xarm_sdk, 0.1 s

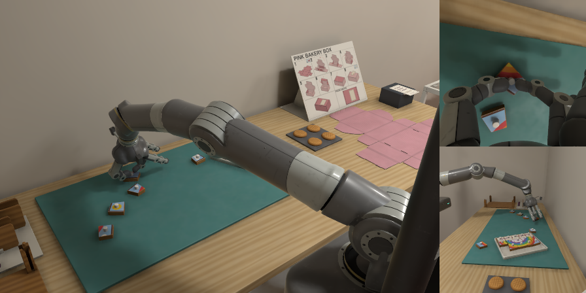R 880 169 34, 35 -11 -93, 7 -99 14, 9, tips 0 -18 158, 30 124 157, 0 14 160, -30 121 160. Base. Camera -216 596 806, 70 -51 -51, -59 -81 0
arm.set_servo_cartesian([879.6, 169.3, 33.5, 171.3, -19.7, 6.7])
arm.set_gripper_position(51)
arm.move_thumb(0.0, -18.3, 158.2)
arm.move_index(30.3, 124.4, 157.0)
arm.move_middle(0.0, 14.2, 160.3)
arm.move_ring(-30.3, 121.0, 160.3)
base.move(0.0, 0.0, 0.0)

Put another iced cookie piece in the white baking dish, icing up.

arm.set_servo_cartesian([880.1, 169.6, 33.2, 171.2, -19.7, 6.7])
arm.set_gripper_position(0)
arm.move_thumb(0.0, -13.9, 158.3)
arm.move_index(30.3, 125.1, 157.3)
arm.move_middle(0.0, 8.4, 160.3)
arm.move_ring(-30.3, 124.9, 156.7)
